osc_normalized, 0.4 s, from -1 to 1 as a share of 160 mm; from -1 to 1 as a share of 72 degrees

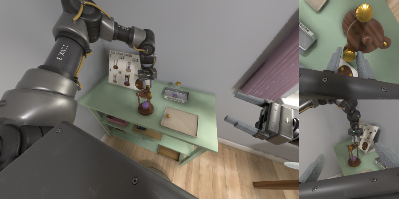R 427 -134 1184, 25 97 -7, 97 -24 8, 110. L 574 270 1003, 0 0 -100, -63 78 0, 32. Camera 121 34 1451, 59 29 -75, 44 -90 0

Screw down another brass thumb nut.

[0.000, 0.000, 0.000, 0.000, 0.000, 0.000, -1.00, 0.000, 0.000, 0.000, 0.001, 0.000, 0.318, 0.42]
